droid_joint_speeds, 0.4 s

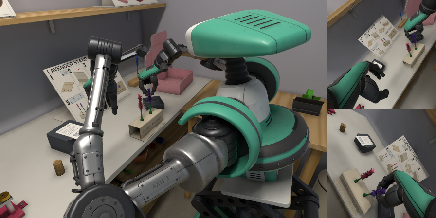R joints 107 44 -68 126 67 -94 52, 483 -72 170, 6 -15 -99, 92 38 0, 7, tips 14 34 124, 23 57 125, 6 55 126, -10 41 60, -22 40 55. L joints 97 76 -39 129 99 -91 33, 423 218 251, -4 -6 -100, -92 38 1, 35, tips 15 -22 125, 24 -72 125, 6 -72 125, -9 -40 66, -21 -39 59. Torso joints 127. Base. Camera -11 615 556, 46 -75 -49, -86 -51 -2

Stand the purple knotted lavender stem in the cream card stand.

[0.01, -0.01, 0.01, -0.01, 0.01, -0.01, 0.00, 0.92, -0.003, -0.014, 0.003, 0.002, 0.008, 0.002, 0.000, 0.011, 0.003, 0.000, 0.000, 0.000, 0.000, 0.000, 0.000, 0.00, 0.00, 0.00, 0.00, 0.00, 0.00, 0.00, 0.63, 0.000, 0.000, 0.000, 0.000, 0.000, 0.000, 0.000, 0.000, 0.000, 0.000, 0.000, 0.000, 0.000, 0.000, 0.000, 0.000, 0.000, 0.000, 0.000]
